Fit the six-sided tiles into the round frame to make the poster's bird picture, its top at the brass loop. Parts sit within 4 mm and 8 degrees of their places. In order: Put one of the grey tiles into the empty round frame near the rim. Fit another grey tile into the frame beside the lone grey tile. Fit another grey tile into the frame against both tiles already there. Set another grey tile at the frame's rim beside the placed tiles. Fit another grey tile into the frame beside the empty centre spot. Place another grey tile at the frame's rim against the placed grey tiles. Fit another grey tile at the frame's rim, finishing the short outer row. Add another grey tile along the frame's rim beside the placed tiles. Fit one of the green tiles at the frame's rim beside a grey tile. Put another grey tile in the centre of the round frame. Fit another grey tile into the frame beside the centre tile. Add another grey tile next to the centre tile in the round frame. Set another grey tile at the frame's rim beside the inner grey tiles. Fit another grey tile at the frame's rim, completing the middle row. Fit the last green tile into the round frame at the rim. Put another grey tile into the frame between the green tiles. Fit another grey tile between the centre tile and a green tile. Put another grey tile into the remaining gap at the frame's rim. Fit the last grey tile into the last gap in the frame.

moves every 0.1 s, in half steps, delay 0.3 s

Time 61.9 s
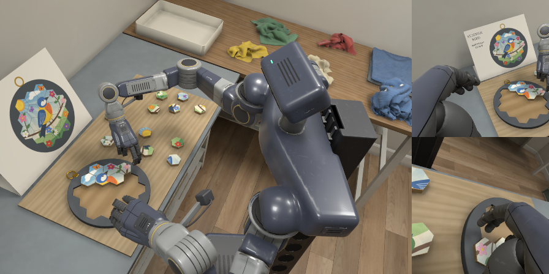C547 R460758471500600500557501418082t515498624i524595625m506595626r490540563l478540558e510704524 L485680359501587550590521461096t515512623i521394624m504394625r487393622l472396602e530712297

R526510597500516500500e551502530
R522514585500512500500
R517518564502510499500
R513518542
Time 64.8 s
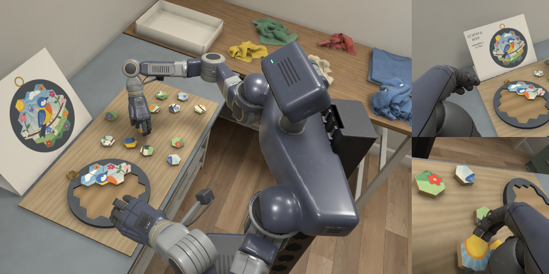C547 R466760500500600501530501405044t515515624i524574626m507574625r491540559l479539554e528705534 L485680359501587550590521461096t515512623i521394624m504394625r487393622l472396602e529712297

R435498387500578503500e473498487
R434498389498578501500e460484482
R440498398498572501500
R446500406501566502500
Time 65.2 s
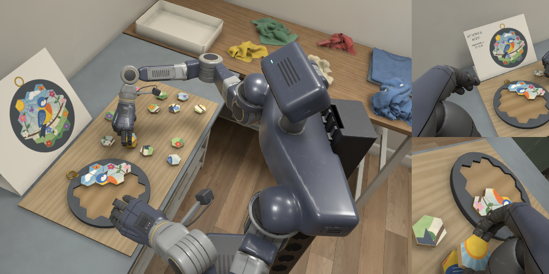C547 R452758478501600501479501402044t515515624i524574626m507574625r490541558l479541553e524705532 L485680359501587550590521461096t515512623i521394624m504394625r487393622l472396602e529712297

R447500410501564502500
R448502412500562503500e427482444
R449502413500560503500e431522432
R448506412500562503500e429532416
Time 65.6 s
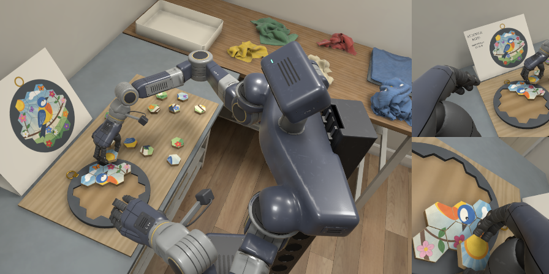C547 R439758456502600501433502426044t515515624i524574626m507574625r490541558l479541552e511697525 L485681359501587550590521461096t515512623i521394624m504394625r487393622l472396602e529712297

R448510414500562503500e427514403
R459514431502550503500
R470514452502534503500
R485510476501518502500
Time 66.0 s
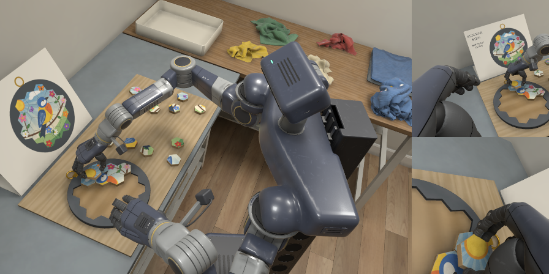C547 R428759437502600499407501464044t515515624i524574626m507575625r490541558l479541552e495700508 L485680359501587550590521461096t515512623i521394624m504394625r487393622l472396602e530712297

hold
hold
R502498503
hold
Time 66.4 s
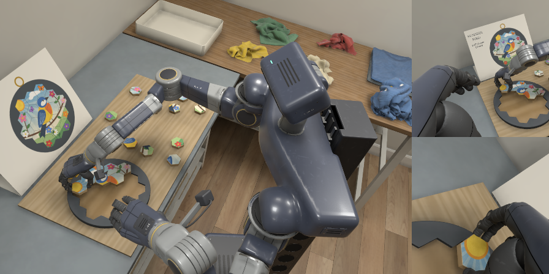C547 R422762428501600500401501485044t515515624i524574626m507574625r490541558l479541552e490702499 L485681358501587550590521461096t515512623i521394624m504394625r487393622l472396602e529712297

hold
R500502500497504502500
R498506501495506504500
R500510503
R501510502
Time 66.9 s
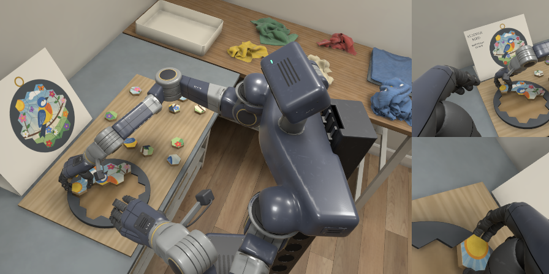C547 R422762428500600500401500485044t515515624i524574626m507574625r490541558l479541552e490702499 L485681358501587550590521461096t515512623i521394624m504394625r487393622l472396602e530712297

R504508502
R508506504t502507499m499497499r500501499
R506508505
R502508503
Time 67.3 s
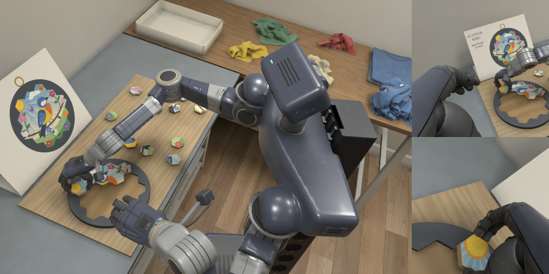C547 R421764428499600498401499487044t515515624i524574626m507574625r490541558l479541552e491704499 L485681359501587550590521461096t515512623i521394624m504394625r487393622l472396602e530712297

R498508501
Rt500508500m500498500
R500502500
hold
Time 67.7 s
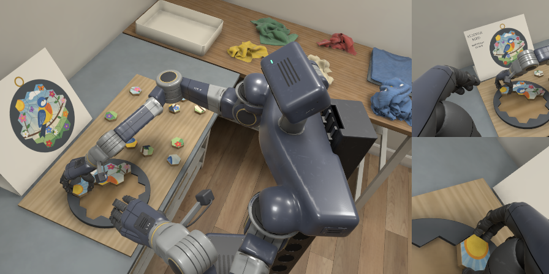C547 R422766428499600498401499487044t516515624i524574626m506574625r490542557l479541552e491705499 L485680359501587550590521461096t515512623i521394624m504394625r487393622l472396602e530712297

hold
Rt500506499i500497499
R501498502t500502500i500499500m500499500
R501496502t500499500i500501500m500501500
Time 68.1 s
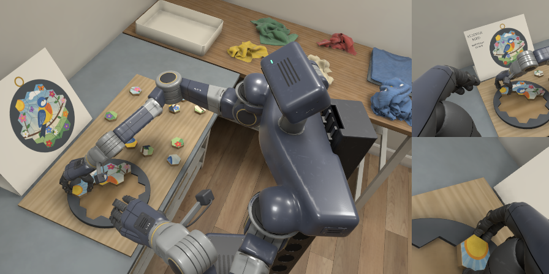C547 R422767428499600498401499487045t515515624i524574625m506574626r490542557l479541552e491705499 L485680359501587550590521461096t515512623i521394624m504394625r487393622l472396602e529712297

R503492500t500498500i500502500m500502500
R503484500t500497500i500504500m500504500
R502474503500502500500t500496500i500505500m500505500e498480504
R509468516500510500500t500489500i500513500m500513500r500499504l500499503
R520468530500520500500t500485500i500518500m500517500l500499504
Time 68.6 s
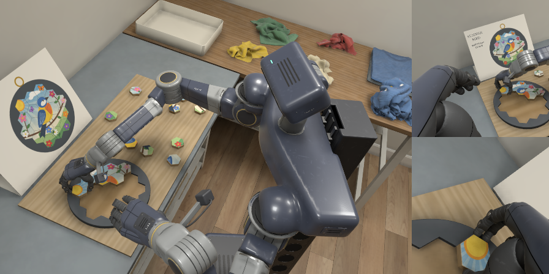C547 R422765428499600498401499487049t515512624i524576625m506577626r490542557l479541552e491704499 L485681359501587550590521461096t515512623i521394624m504394625r487393622l472396602e529712297

R532476554500538500500t500490500i500514500l500499503
R544484577502554499500r500500502l500500502
R554492594500564497500r500500502l500500502e523496538
R560498602500572497500e524500537
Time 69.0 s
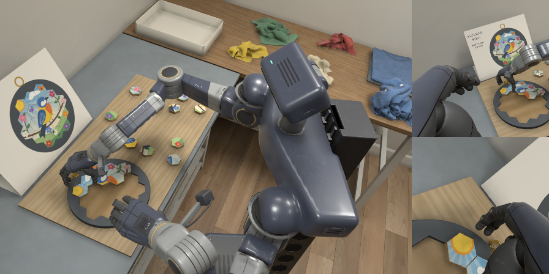C547 R425759435499600498400499504080t515499625i524594626m506593626r490541561l478540556e492701503 L485681358501587550590521461096t515512623i521394624m504394625r487393622l472396602e529712297

R562500606502574499500r500500502l500500502e526504536
R561500604502574499500r500500502e526508533
R562502606500576497500e528516529
R561506604502574496500r500500502l501500501e531520529
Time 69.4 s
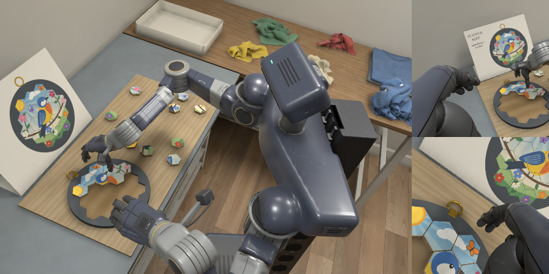C547 R437758456499600499415500553082t515498625i524595626m506595626r490541563l478540558e498701512 L485681359501587550590521461096t515512623i521394624m504394625r487393622l472396602e529712297

R556512598503568498500e530516528
R551518584502562499500r500499501e523494525
R540520565500548497500l500499501e514476519
R526518546500532497500e509480513
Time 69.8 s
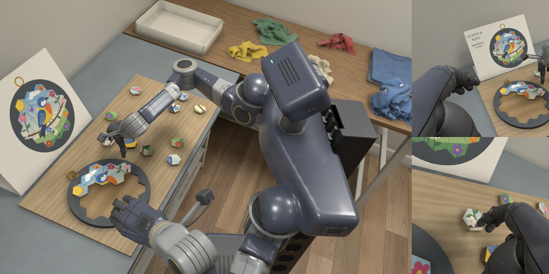C547 R450759478499600500454500589082t515498625i524595626m506595626r490541565l479540559e505704519 L485681359501587550590521461096t515512623i521394624m504394625r487393622l472396602e529712297

R514512522502516499500e504492505
Re497494500
R503500500
hold
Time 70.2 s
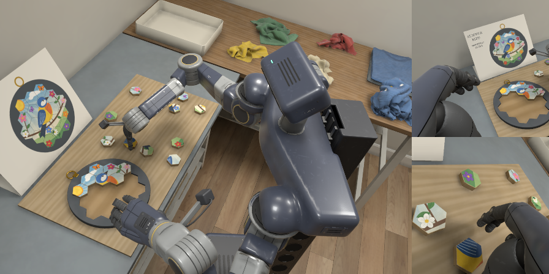C547 R456763488500600500479500598082t515498625i524595626m506595626r490540566l479539560e508701523 L485680359501587550590521461096t515512623i521394624m504394625r487393622l472396602e529712297

R502496503
R506486515500508500500e504484505
R512476531500520500500e503460508
R521476556500536500500e512442516
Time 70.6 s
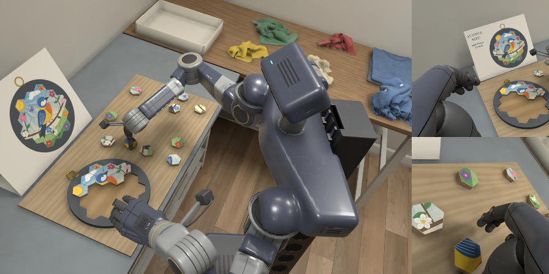C547 R456763489500600501479499598082t515498625i524595626m506595626r490540566l478539560e508700523 L485680359501587550590521461096t515512623i521394624m504394625r487393622l472396602e529712297

R529482580500552500500e521436519 Le498500501
R535490598498564501500e527442520
R539498608498568501500e539468526
R541502611499570498500e536484523
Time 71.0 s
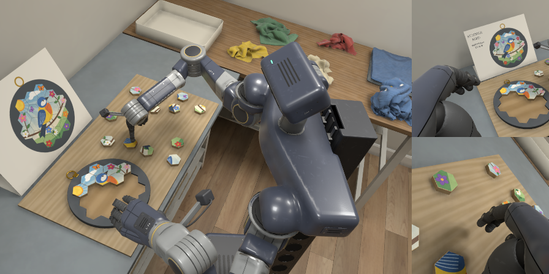C547 R460759500500600501505499600082t515498625i524595626m506595626r490540566l478539560e511689526 L485680359501587550590521461096t515512623i521394624m504394625r487393622l472396602e529712297

R540504609499570498500e530486518
R537506602500566500500e526498516
R533514590500558500500e522514514
R525518566500544500500
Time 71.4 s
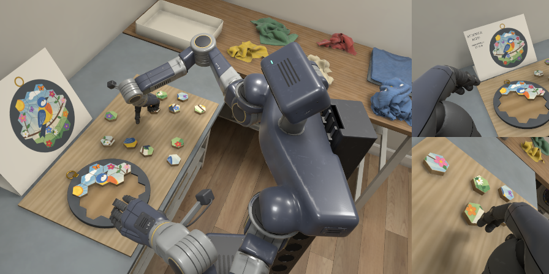C547 R468759524500600500555500583082t515498625i524595626m506595626r490540566l478539560e519683532 L485680359501587550590521461096t515512623i521394624m504394625r487393622l472396602e529712297

R517518544502528499500
R511512522502514499500
hold
hold
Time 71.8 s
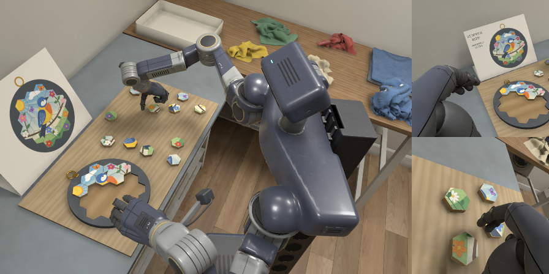C547 R473763539500600499580500560082t515498625i524595626m506595626r490540566l478539560e523687534 L485680359501587550590521461096t515512623i521394624m504394625r487393622l472396602e529712297

hold
hold
hold
R500498500
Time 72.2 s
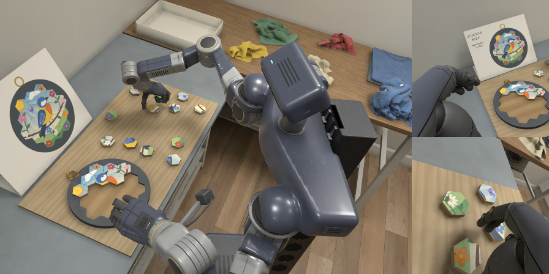C547 R474763540500600500581500558082t515498625i524595626m506595626r490540566l478539560e523687534 L485680359501587550590521461096t515512623i521394624m504394625r487393622l472396602e529712297

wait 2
R502498499
hold
R502502499t500503500i500497500m500496500
R502514499t500511500i500489500m500489500
R502526499500498500500t500511500m500489500
R503526500t500511500i500490500m500488500
R503522500501498502500t500510500i500489500m500488500
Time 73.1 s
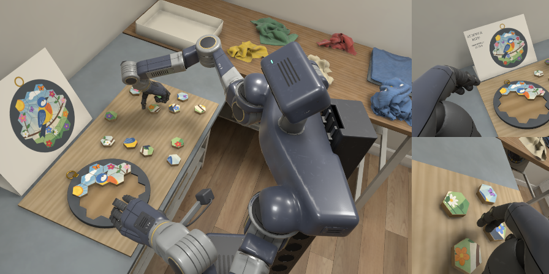C547 R474764540500600500581500558078t515500625i524593626m506593626r490540566l478539560e523688534 L485680359501587550590521461096t515512623i521394624m504394625r487393622l472396602e529712297

R502514499t500510500i500489500m500489500
R503508498t500508500i500495500m500494500
Rt500498500m500499500
Rt500503499i499497499m500497498r500500499l500500499
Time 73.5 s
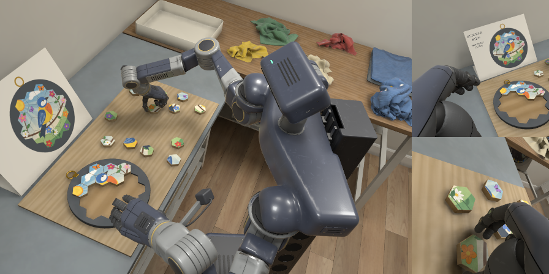C547 R474769540500600500580500560049t515514625i524578626m506577626r490540566l478539560e523691534 L485680359501587550590521461096t515512623i521394624m504394625r487393622l472396602e529712297

Rt500506499i499496499m500496498r500500497l501500497
Rm500497499
R503494500t500508499i500496500m500496500r500500497l501501497
R503488500r500500497l501500497
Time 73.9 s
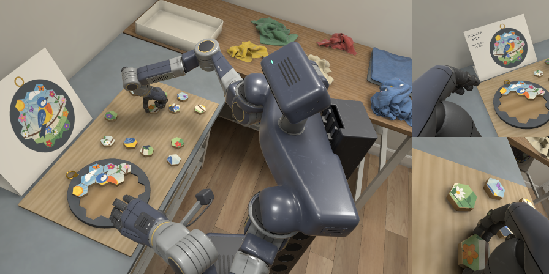C547 R474770540500600500580500560045t515515624i524575625m506575625r490540565l478539559e523691534 L485680359501587550590521461096t515512623i521394624m504394625r487393622l472396602e529712297

R500476500
R500466497500498500500r500500497l500500498e503478500
R500460490500490500500e503470500
R500460480500478500500e503470500
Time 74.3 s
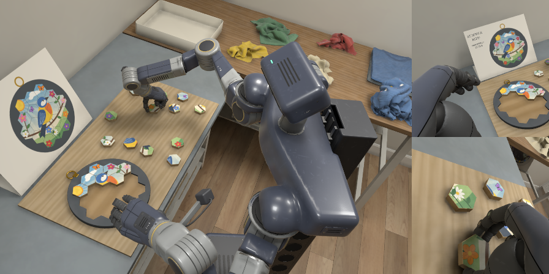C547 R474768540500600500580500560044t515515624i524575626m506574626r491540561l479539555e523690534 L485680359501587550590521461096t515512623i521394624m504394625r487393622l472396602e529712297

R498468464499460498500r499501499l500501499e506474501
R497478448500444500500e508472501
R494488438498432501500e508474501
R495496432500424500500r500501499l500501499e504476499
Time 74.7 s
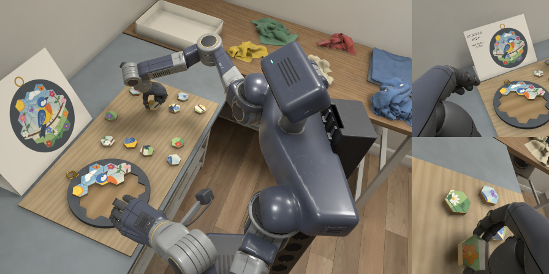C547 R473760537500600500573500569044t515515624i524575626m506574626r491540559l479539554e525684534 L485680359501587550590521461096t515512623i521394624m504394625r487393622l472396602e529712297

R495500429500420500500e503478498
R494500430500420500500e503480498
R494498430498422501500e507482500
R494498430498422501500e507482500
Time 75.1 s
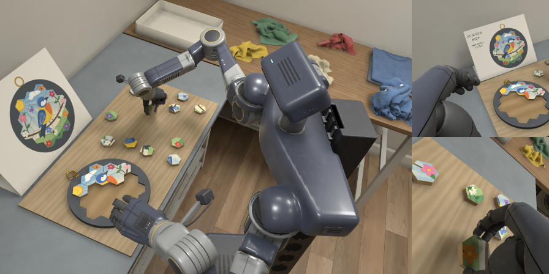C547 R472758523500600500527500596044t515515624i524575626m506574626r490541558l478541553e526678534 L485680359501587550590521461096t515512623i521394624m504394625r487393622l472396602e529712297

R495500429500422500500e503484498
R495498429500422500500e511502505
R494498430498422501500e520516510
R494500430498422501500
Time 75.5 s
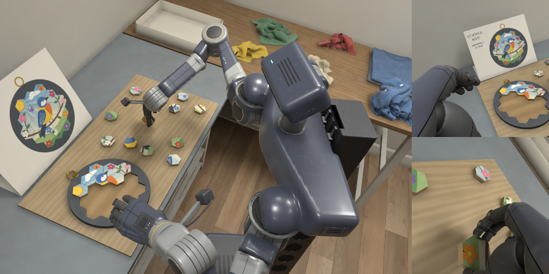C547 R470758508500600500467500595044t515515624i524575626m506574626r490541558l478541552e527674534 L485680359501587550590521461096t515512623i521394624m504394625r487393622l472396602e529712297

R494498430498420501500
R494498430500420500500e514486502
R494498430500422500500e506482498
R494500430498422501500e507504502
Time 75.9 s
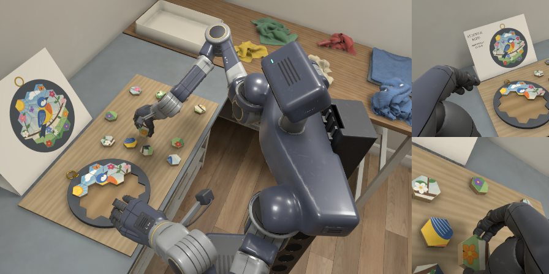C547 R468758492500600500420500560044t515515624i524575626m506574626r490541558l478541552e531675536 L485680359501587550590521461096t515512623i521394624m504394625r487393622l472396602e529712297

R494500430498422501500e502504503
R493500433497422500500e493504498
R493498436499424498500e484506495
R493498436498428501500e477504492
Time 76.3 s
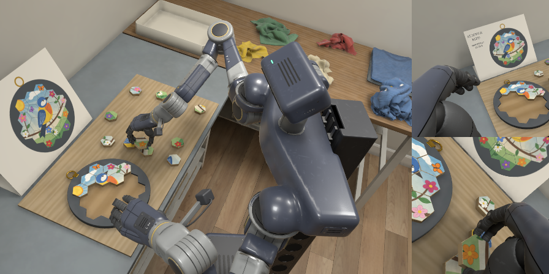C547 R467758476500600500400500503044t515515624i524575626m506574626r490541558l478541552e532674536 L485680359501587550590521461096t515512623i521394624m504394625r487393622l472396602e529712297

R494500438498430501500e465506486
R493500443498434501500e461508484
R494502445498436501500e459528485
R496508446501436502500
